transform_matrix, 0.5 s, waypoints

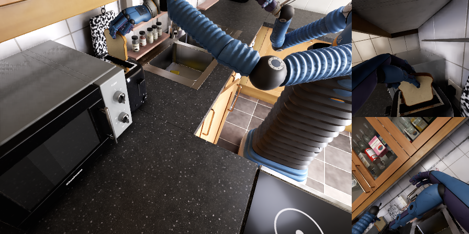R 567 -7 364, 52 84 14, 77 -54 33, 116, tips 15 -27 139, 23 111 142, 6 111 142, -11 111 137. L 1001 615 305, 59 36 -73, 8 -92 -39, 11, tips 15 -29 144, 23 -55 142, 6 -55 142, -9 -32 66. Camera 504 1210 645, 23 -64 -73, -91 -40 6
right matrix: -0.355 0.774 0.524 0.567 0.061 -0.540 0.840 -0.007 0.933 0.330 0.144 0.364; gripper: 0.116; thumb: 0.015 -0.027 0.139; index: 0.023 0.111 0.142; middle: 0.006 0.111 0.142; ring: -0.011 0.111 0.137
left matrix: 0.805 0.078 0.589 1.001 -0.173 -0.918 0.357 0.615 0.568 -0.389 -0.725 0.305; gripper: 0.011; thumb: 0.015 -0.029 0.144; index: 0.023 -0.055 0.142; middle: 0.006 -0.055 0.142; ring: -0.009 -0.032 0.066

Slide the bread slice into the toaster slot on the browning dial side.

right matrix: -0.356 0.774 0.524 0.567 0.061 -0.541 0.839 -0.007 0.933 0.330 0.145 0.364
left matrix: 0.819 0.074 0.569 1.000 -0.164 -0.920 0.356 0.616 0.550 -0.384 -0.741 0.273; gripper: 0.010; index: 0.023 -0.054 0.142; middle: 0.006 -0.055 0.141
